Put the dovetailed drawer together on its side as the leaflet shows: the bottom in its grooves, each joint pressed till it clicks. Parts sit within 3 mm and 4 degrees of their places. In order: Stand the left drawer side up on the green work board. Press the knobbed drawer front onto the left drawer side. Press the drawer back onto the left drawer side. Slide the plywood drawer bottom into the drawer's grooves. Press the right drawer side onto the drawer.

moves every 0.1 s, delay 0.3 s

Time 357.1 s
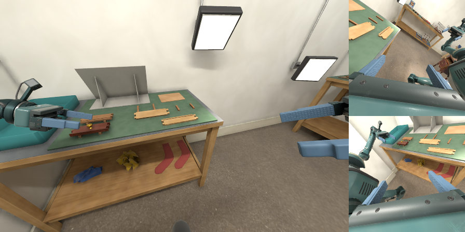C533 R553535292423551539550510586110e629570244 L429556329591535522534467412110e371573251

hold
R500500501
R501499505499501501500
R503497511498503503500e499501504
R505497518496506504500e497502510
R506497526494508505500e496501514
R507496533492509506500e496500516
R508498539491511507500e495499518
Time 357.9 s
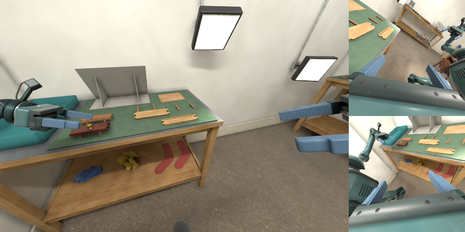C533 R553534294423550539551513585110e629570245 L429556329591535522534467412110e371573251

R508500544490512507500e494498520
R507503548489513506500e493496522
R507506551488515505500e493495522
R506510553487516503500
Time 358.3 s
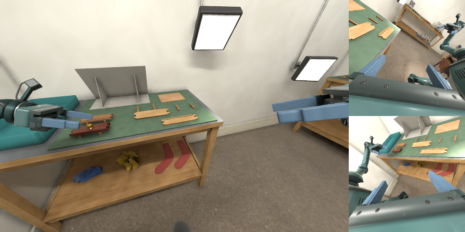C533 R557533310424548545562529573110e626569254 L429556329591535522534467412110e371572251

R505512552488516502500
R505514550489516500500e492487522
R506515547490517498500e493483520
R507514543491517497500e493484518
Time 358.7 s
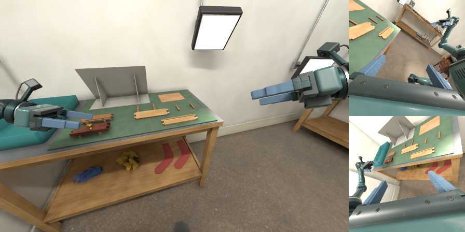C533 R559536329430551550572544555110e624567262 L429556329591535522534467412110e371573251

R507513537493515497500e493486516
R508512532494513496500e494487513
R508510526495512496500e495489510
R507507520497510497500e496489508
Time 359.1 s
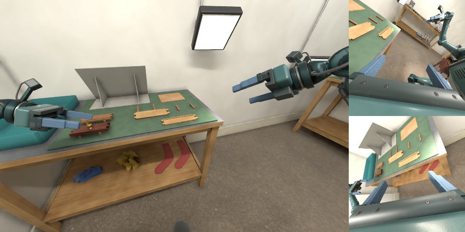C533 R562541350444561557582549528110e620561272 L429556329591535522534467412110e371573251

R505504513499507498500
R503502507499504498500
R501501502
hold
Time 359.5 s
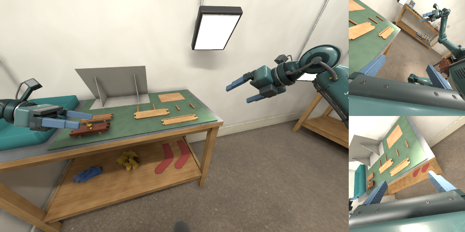C533 R565546361458568560588546510110e618556277 L429556329591535522534467412110e371573251

hold
R500500500 B501500501
B506500509
B516500522
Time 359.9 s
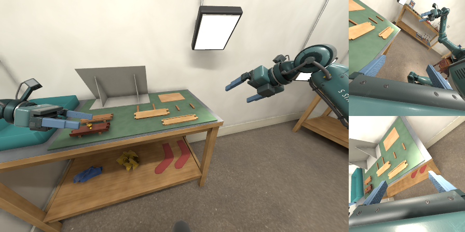C533 R566546363461569561589545506110e617555278 L429556329591535522534467412110e371573251

B526500536
B536501548
B543501559
B549502567
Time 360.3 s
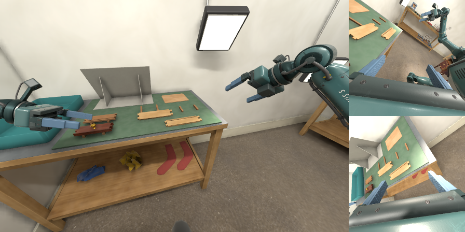C533 R566546363461569561589545506110e617555278 L429556329591535522534467412110e371573251

B552502572
B554502574
B551502571
B548502567
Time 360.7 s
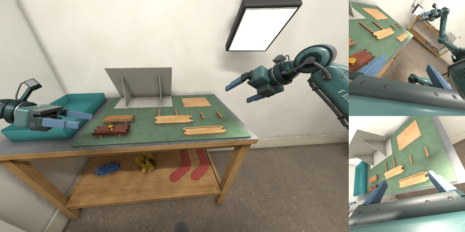C533 R566546363461569561589545506110e618555272 L429556329591535522534467412110e372573252

B543502559
B536502550
B527501538
B517500524
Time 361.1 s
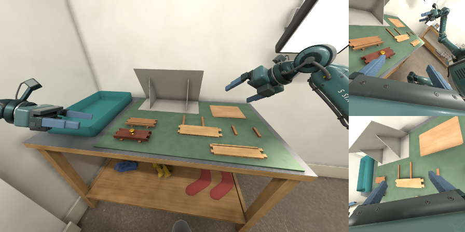C533 R566546363461569561589545506110e618555273 L429556329591535522534467412110e372573252

hold
hold
hold
hold
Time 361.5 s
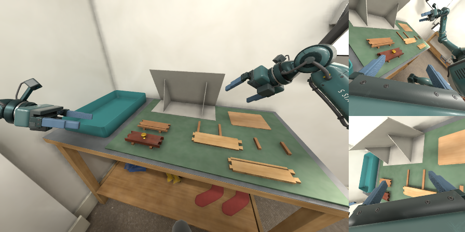C533 R566546363461569561589545506110e617555277 L429556329591535522534467412110e372573251

hold
hold
hold
R501498498500498498468
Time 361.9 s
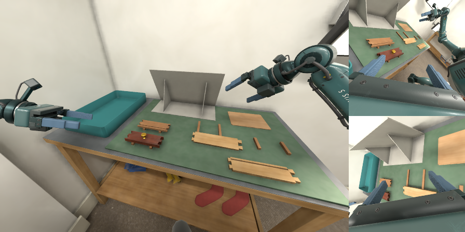C533 R566546363461569561589545506110e617555278 L429556329591535522534467412110e371573251

R501496496500495496500
R502497493500491493500
R504501490500488490500
R506505486500486489500
R506508482499485489500
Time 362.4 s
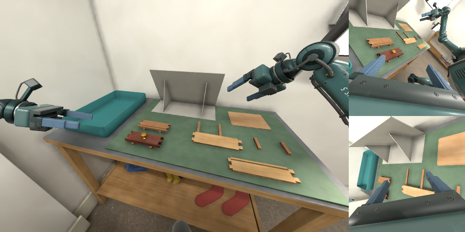C533 R566545362461570559591541511094e617554278 L429556329591535522534467412110e371573251

R508511479499485490500
R509515476499485490500
R509518474500485490500
R509520473499484491500
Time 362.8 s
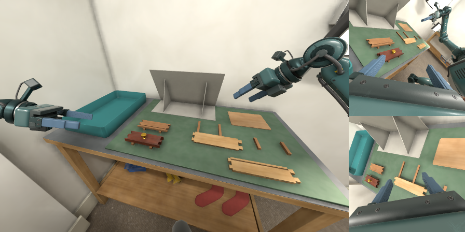C533 R569548355461577551592526530078e618553276 L429556329591535522534467412110e371573251

R510521472499484492500
R511523471499484492500
R510524471499484492500
R510526471499483492500
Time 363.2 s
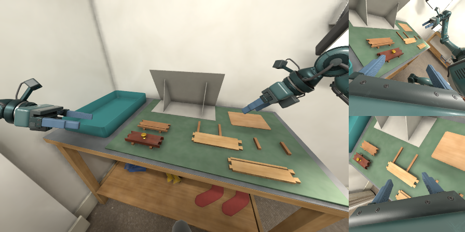C533 R573557342462583540584513553078e624554266 L429556329591535522534467412110e371573251

R510526472499483493500
R509525472499483493500
R508525474499483494500
R508525475499483494500
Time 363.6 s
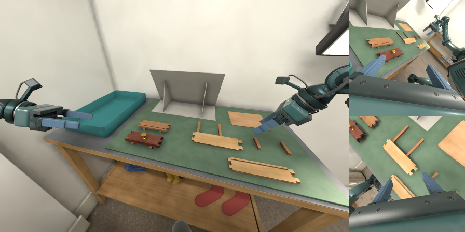C533 R577566331463588531571505570078e628555258 L429556329591535522534467412110e371573251

R507524478499483495500
R505523480498482495500
R504520484498483496500
R502518487499485497500
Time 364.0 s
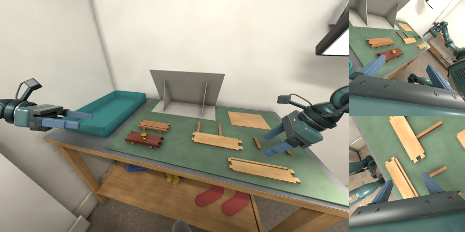C533 R581577320465591521551500586078e632554247 L429556329591535522534467412110e371573251

R500516491499489497500
R499513495499493498500
R499508498
R500503499500499500500
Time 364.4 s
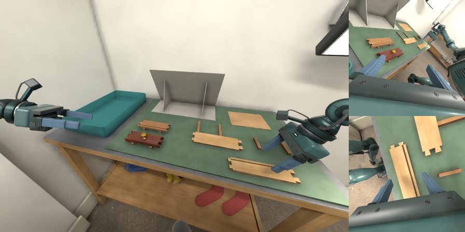C533 R582587314467594510527500596078e633553243 L429556329591535522534467412110e371573251

hold
hold
hold
hold
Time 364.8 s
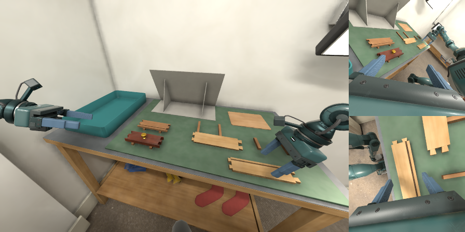C533 R582589313467594508524500597078e633554243 L429556329591535522534467412110e371573251

hold
R499507500
R497514500
R496517501
R495515501
R496513501
R497510501
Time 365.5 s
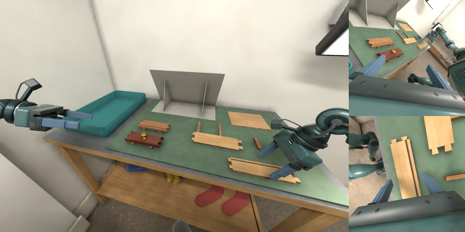C533 R581594313467594508524500597078e633555242 L429556329591535522534467412110e371573251

R498506500
hold
hold
hold
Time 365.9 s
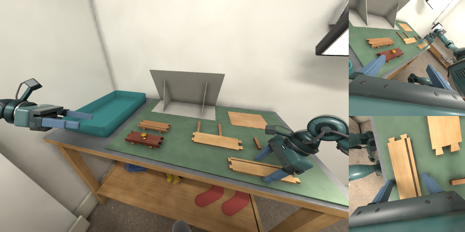C533 R579598313467594508524500597078e632556243 L429556329591535522534467412110e371573251

R500499500500500500467
hold
hold
hold
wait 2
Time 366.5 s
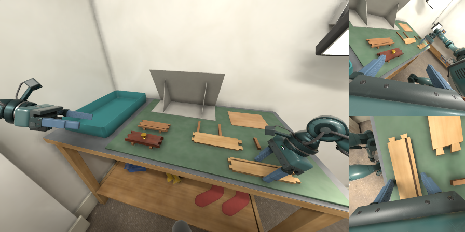C533 R579598313467594508524500597063e632556243 L429556329591535522534467412110e371573251

R500496501
R499488501
R497484502500503500500
R493486504500509500500
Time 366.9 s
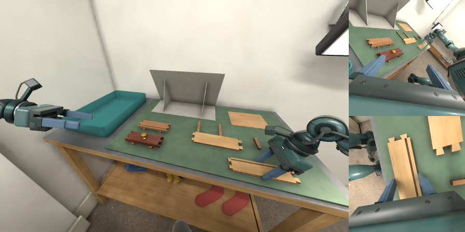C533 R579598313467594508524500597057e632556243 L429556329591535522534467412110e371573251

R489490507500514500500
R484491510500517500500
R479492513500518501500
R475493515500518501500
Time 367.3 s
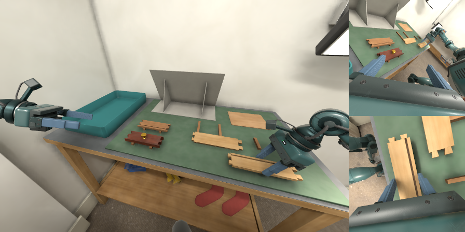C533 R577592315468594511533500594057e632556246 L429556329591535522534467412110e371573251

R472494517500518500500
R469495519500518500500
R466496520500519500500
R464496521500519500500
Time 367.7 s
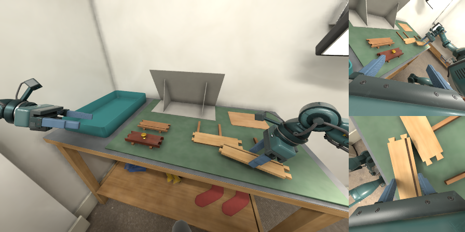C533 R568589321472594519557500582057e628561256 L429556329591535522534467412110e371573251

R461497522500518501500
R460498522500518501500
R461499522500518500500
R461500522500518500500
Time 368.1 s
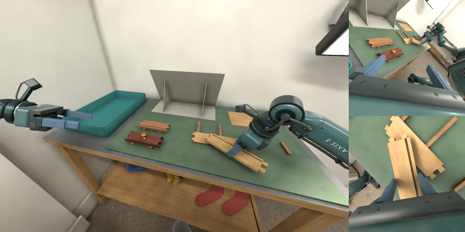C533 R555587328478594526575500566057e620565270 L429556329591535522534467412110e371573251

R461501522500519500500
R462501522500519500500
R464502521500518501500
R465503519500518501500
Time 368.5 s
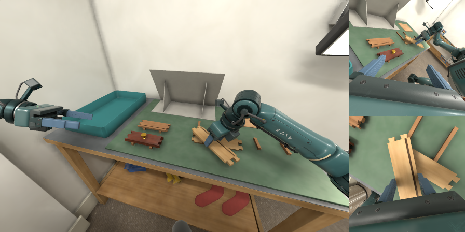C533 R538587338486594531590500543057e604567287 L429556329591535522534467412110e371572251

R467504518501518500500
R471505516500518500500
R474506515500518500500e467492512
R478507513500517500500e472488510
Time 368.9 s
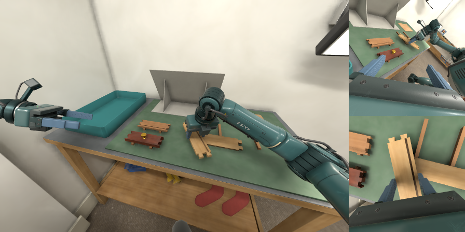C533 R520588349496594533599500512057e582566300 L429556329591535522534467412110e371572251

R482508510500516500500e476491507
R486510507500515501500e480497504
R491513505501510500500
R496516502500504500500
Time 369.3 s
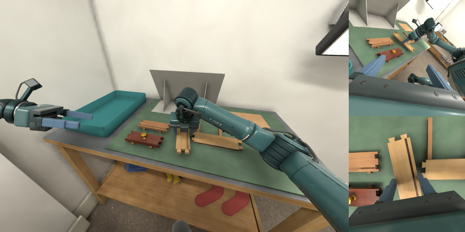C533 R510590355504594534599500488057e572564304 L429556329591535522534467412110e371573251

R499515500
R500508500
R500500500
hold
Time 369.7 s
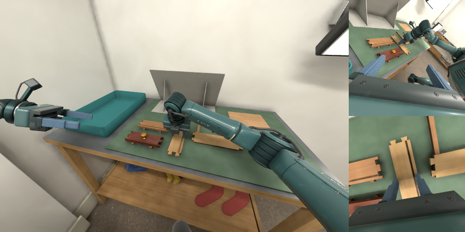C533 R506596357509594533596500473045e565564305 L429556329591535522534467412110e371573251

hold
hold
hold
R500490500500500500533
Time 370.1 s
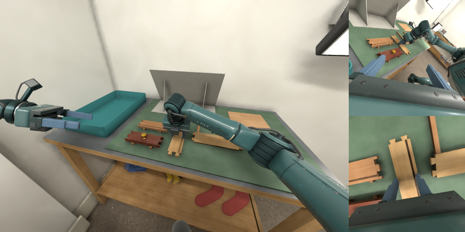C533 R506596357510594533596500473045e565564305 L429556329591535522534467412110e371573251

R500481500500499500500
R498479500500494501500
R496485499499489502500
R495490499499485502500
